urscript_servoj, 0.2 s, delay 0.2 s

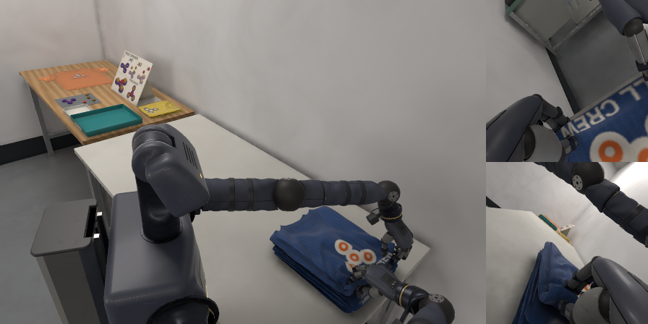R joints 71 19 -75 51 141 -77 -93, 570 6 87, -15 51 -84, -32 79 53, 2, tips 14 42 122, 18 59 126, 4 59 126, -13 55 123, -28 54 109. L joints 87 -7 -60 1 78 -70 -57, 734 88 88, -5 22 -98, -49 84 21, 3, tips 19 -43 123, 21 -62 126, 4 -59 125, -13 -55 122, -27 -56 109. Torso joints 630. Base. Camera 54 -501 876, 25 81 -52, 96 -27 5
servoj([1.2369, 0.3282, -1.3155, 0.8947, 2.4554, -1.3500, -1.6288]) # right
rq_move(249) # right
set_thumb([0.014, 0.042, 0.122]) # right
set_index([0.018, 0.059, 0.126]) # right
set_middle([0.004, 0.059, 0.126]) # right
set_ring([-0.013, 0.055, 0.123]) # right
set_little([-0.028, 0.054, 0.109]) # right
servoj([1.5202, -0.1229, -1.0468, 0.0197, 1.3581, -1.2222, -0.9929]) # left
rq_move(248) # left
set_thumb([0.019, -0.043, 0.123]) # left
set_index([0.021, -0.062, 0.126]) # left
set_middle([0.004, -0.059, 0.125]) # left
set_ring([-0.013, -0.055, 0.122]) # left
set_little([-0.027, -0.056, 0.109]) # left
set_torso([0.630])
set_base([0.000, 0.000, 0.0000])

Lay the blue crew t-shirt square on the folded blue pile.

servoj([1.2306, 0.3329, -1.3171, 0.9027, 2.4535, -1.3437, -1.6307]) # right
rq_move(255) # right
set_thumb([0.019, 0.069, 0.108]) # right
set_index([0.019, 0.039, 0.118]) # right
set_middle([0.005, 0.048, 0.121]) # right
set_ring([-0.012, 0.052, 0.122]) # right
set_little([-0.028, 0.053, 0.109]) # right
servoj([1.4787, -0.0550, -1.0680, 0.1647, 1.3689, -1.2217, -0.9279]) # left
rq_move(255) # left
set_thumb([0.019, -0.069, 0.108]) # left
set_index([0.020, -0.040, 0.118]) # left
set_middle([0.004, -0.052, 0.121]) # left
set_ring([-0.013, -0.054, 0.121]) # left
set_torso([0.632])
set_base([0.000, 0.000, -0.0007])
